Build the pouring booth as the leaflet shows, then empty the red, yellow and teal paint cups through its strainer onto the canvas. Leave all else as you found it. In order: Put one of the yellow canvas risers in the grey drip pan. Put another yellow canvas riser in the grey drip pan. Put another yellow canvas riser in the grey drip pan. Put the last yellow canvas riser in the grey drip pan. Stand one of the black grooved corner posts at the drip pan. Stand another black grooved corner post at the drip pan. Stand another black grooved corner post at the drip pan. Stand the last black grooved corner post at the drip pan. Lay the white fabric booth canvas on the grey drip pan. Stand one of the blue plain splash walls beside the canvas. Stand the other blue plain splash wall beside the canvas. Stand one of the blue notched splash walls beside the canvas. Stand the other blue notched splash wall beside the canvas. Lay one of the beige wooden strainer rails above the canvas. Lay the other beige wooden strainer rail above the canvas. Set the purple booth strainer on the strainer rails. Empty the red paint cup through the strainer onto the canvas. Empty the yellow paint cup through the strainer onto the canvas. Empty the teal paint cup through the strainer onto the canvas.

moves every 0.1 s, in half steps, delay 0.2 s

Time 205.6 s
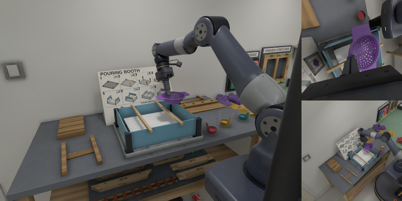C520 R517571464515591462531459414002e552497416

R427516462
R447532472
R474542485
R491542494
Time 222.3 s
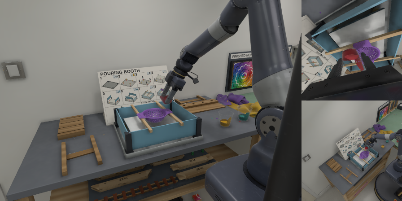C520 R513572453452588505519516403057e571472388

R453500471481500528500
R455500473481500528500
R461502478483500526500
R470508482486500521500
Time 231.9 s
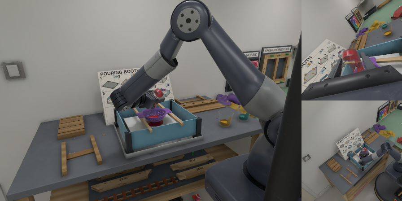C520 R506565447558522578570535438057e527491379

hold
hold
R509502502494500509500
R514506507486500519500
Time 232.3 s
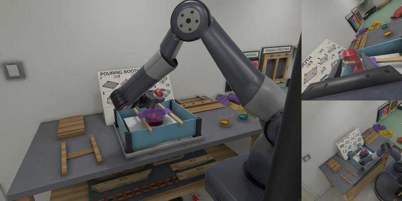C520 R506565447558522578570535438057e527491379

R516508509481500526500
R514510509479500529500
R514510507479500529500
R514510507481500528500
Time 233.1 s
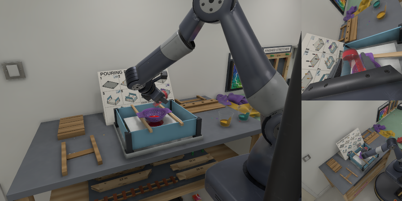C520 R511569451543559568556541428057e542480379

R509512506478500531500
R509510504478500531500
R509502502479500529500
R510492500483500526500
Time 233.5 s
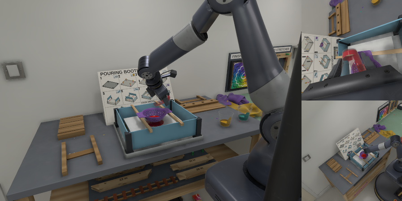C520 R513572452527578556546541421057e551475380

R520484496487504525500
R533480491491508524500
R544486487492512528500
R550494485490514531500
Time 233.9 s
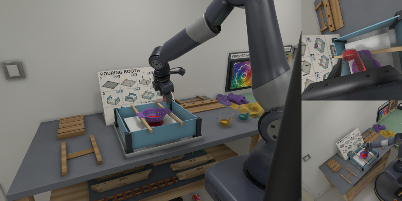C520 R516570452512588546536540416057e560471378

R552500485489516533500
R552500485489516533500
R552500487490516533500
R550500487490514533500
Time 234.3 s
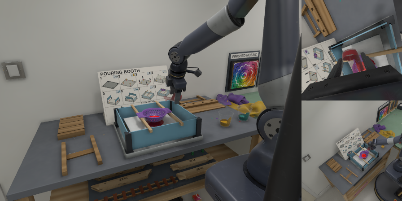C520 R526569449495592539517539410057e572467373

R550498485490514531500
R548498486490514529500
R546502486490514529500
R545506489490512529500
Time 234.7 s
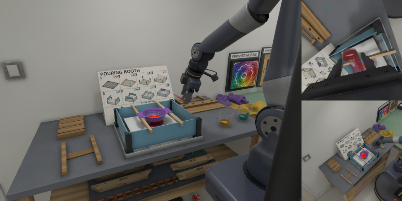C520 R537569446477591534498535406057e581465366

R545516489490514531500
R549528488490514533500
R550544487490514533500
R550558487490516533500
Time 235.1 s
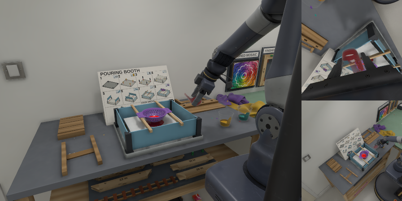C520 R547572443460586531481525405057e585465363

R549570488490514533500
R549576490490514533500
R547576492492514528500
R539568492493510524500
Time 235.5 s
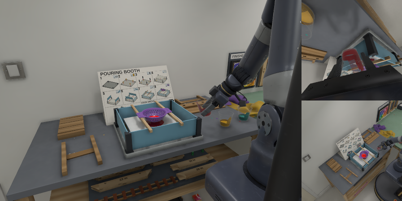C520 R558585440443576530466511407057e587467376

R525556493495506515500
R514544497497504507500
R504538499498502502500
R502534500
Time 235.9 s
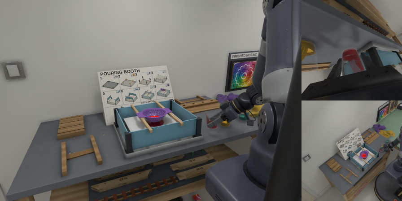C520 R565599438433568531458500409057e598476399

R502520498500500500500
hold
hold
hold
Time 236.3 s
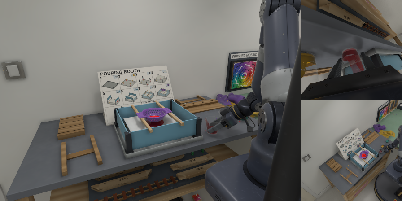C520 R566605438433567531457499409057e601482407

hold
hold
R498498500
hold
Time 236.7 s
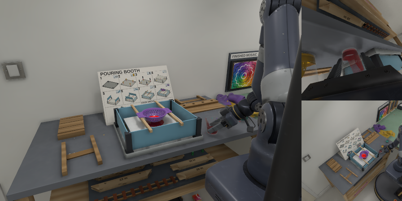C520 R566605438433567531457499409057e601482407

hold
R500500500
hold
hold
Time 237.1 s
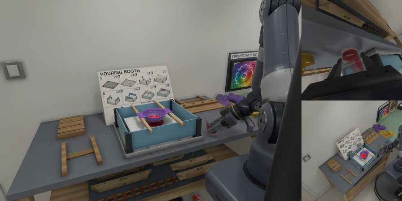C520 R565605438433567531458499409057e601481407

hold
hold
hold
hold
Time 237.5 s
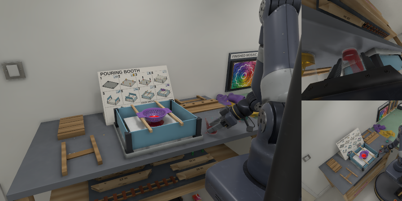C520 R565605438433567531458499409057e601482407

hold
hold
hold
hold
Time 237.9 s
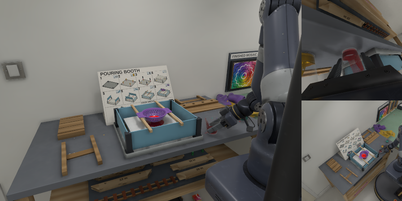C520 R565605438433567531458499409057e601482407

R500500498500500500523
hold
hold
hold
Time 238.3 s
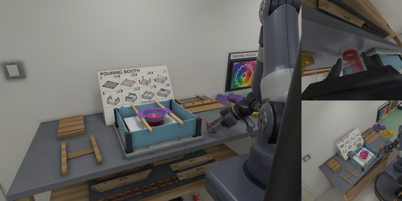C520 R565605438433567531458499409066e601482407

R502494500
R513476493
R524454489
R530436486
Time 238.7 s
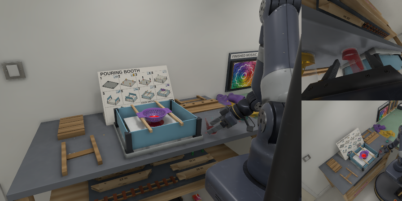C520 R566604438433567531458499409080e601481407

R530430488500500502504
R531440500503500505500
R535454519506500511500
R556468541508500521500
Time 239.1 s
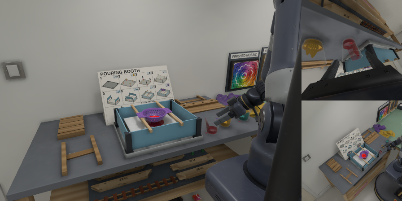C520 R572590436432567532457500410084e600473391

R575480556512500530500
R583486562515500532500
R577490557514500530500
R553510540511500522500
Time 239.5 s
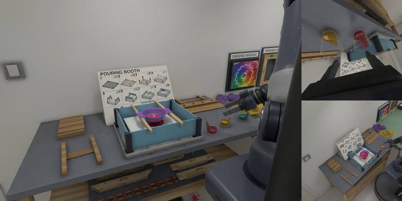C520 R585584445422551536457499410084e609475393

R527526521506500511500
R509520506503500504500
R502508500
hold
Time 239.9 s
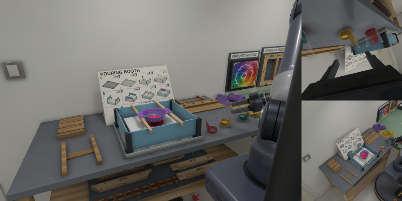C520 R595587453416538539458499409084e623486403

hold
R488514502
R481528506
R477538507
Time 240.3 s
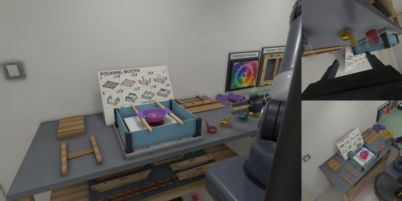C520 R595587453416538539458500409084e624487404

R477540507
R477538509
R481536508
R483534506
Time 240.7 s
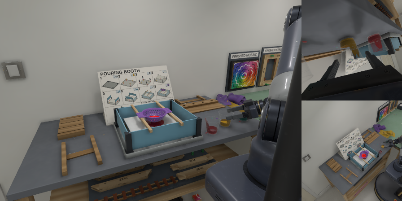C520 R590596454416538539458499409084e624492410

R485528505
R491516504
hold
hold
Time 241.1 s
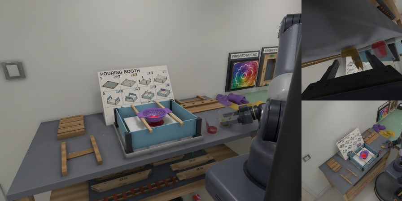C520 R587603456416538539458499409084e624498416

R500498498502502500497
hold
R500498500500500500497
hold
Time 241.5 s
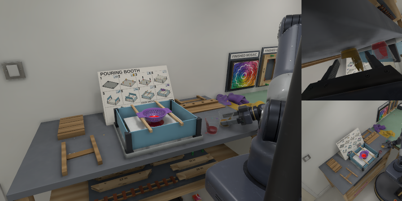C520 R586603456416538540457500410081e624498416

R500500498500500500497
hold
R500500498500500500497
hold
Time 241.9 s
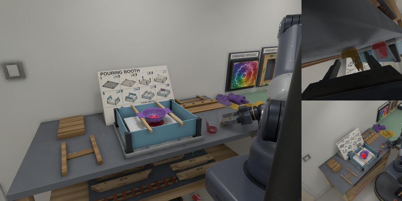C520 R587603456416538540457500410075e624498416

R500498500500500500497
hold
R500500500500500500497
hold
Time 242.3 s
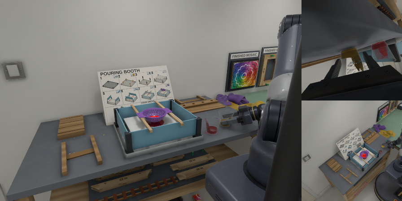C520 R587603456416538540457500410069e624498416

R500500498500500500497
R500498498
R500498498500500500497
hold
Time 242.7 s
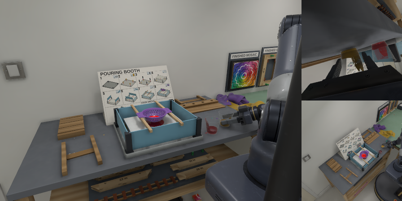C520 R587603456416538540457500410063e624498416

R500500500500500500497
hold
R500500500500500500497
R500500498500500500497
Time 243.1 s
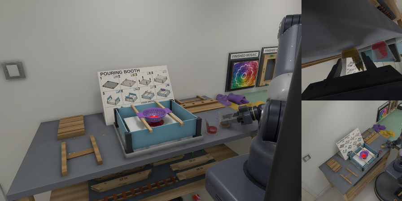C520 R587603456416538540457500410059e624498416

R500500498500500500497
R500500498500500500497
R500500500500500500497
R500496500500500500497
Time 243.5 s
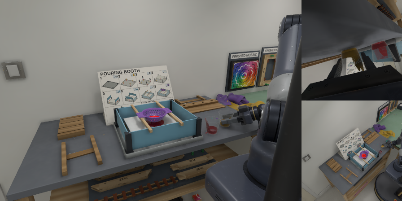C520 R587603456416538540457500410058e624498416

R498478498500498500497
R491456498
R473438497503494495497
R450428496504488491500
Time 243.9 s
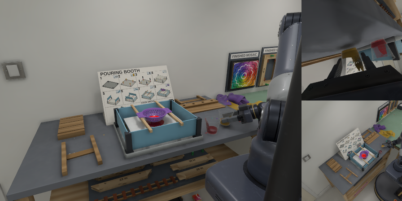C520 R586600456416538539458499409057e624497415

R436424495504486489497
R432424496502484489500
R430428496504482489500
R425434495504482489500
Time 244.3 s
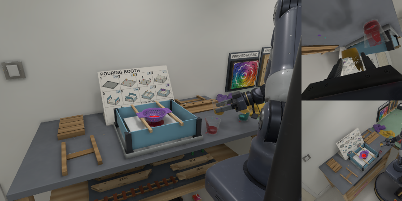C520 R575584456416543533466504406057e611484406

R419448494503482487497
R415464495505480487500
R425480495506482489500
R438492497504484491500
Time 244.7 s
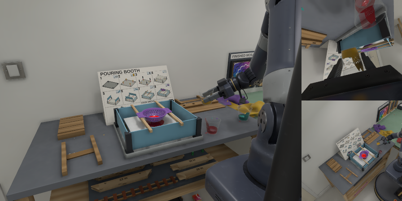C520 R558572455417550522480509402057e597474395

R436500495504484489500
R423502496503482487500
R411502496503480487500
R405502495505478485500
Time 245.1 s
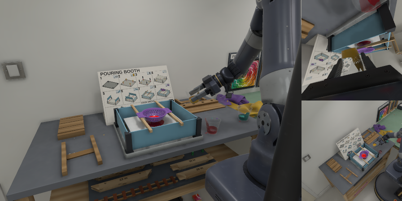C520 R543570454419557513494514401057e589472392

R407502495505478485500
R413502494505478487500
R432500496504482489500
R454500497502488491500
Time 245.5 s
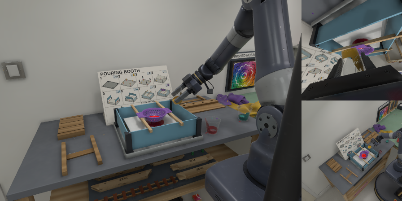C520 R523571453425566502512516402057e580473393

R477500499
R494498499
hold
hold
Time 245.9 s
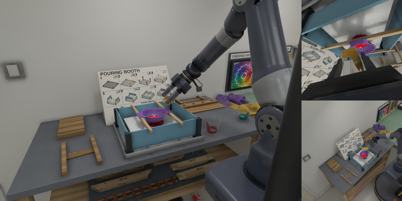C520 R514572453429570497520517404057e574474394

hold
hold
hold
R504498499
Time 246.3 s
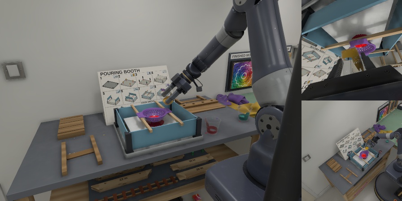C520 R514571453428570497520517404057e575474394

hold
hold
R502500498
hold
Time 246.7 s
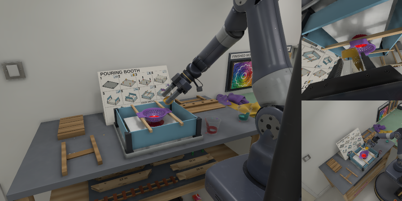C520 R514571453428570497520517404057e575474394

R502498498505500495500
R500498498510500488500
R499500496514500481500
R499502496519500474500
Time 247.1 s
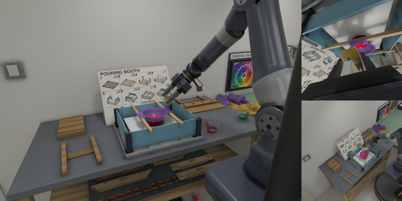C520 R514571453430572499521519404057e575474393

R497502495522500469500
R497502495522500469500
R497502496520500469500
R497502496520500469500
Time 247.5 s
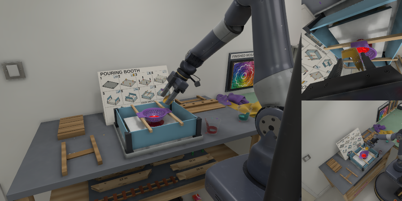C520 R513572452446584510526528407057e573471386

R497504496522500469500
R499504496522500469500
R499504496522500469500
R500502498522500469500
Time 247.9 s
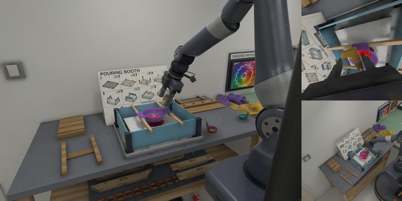C520 R512573451467591524533535413057e571470381

R500498498522500469500
R500494498523500471500
R498490498521500471500
R497488496520500469500
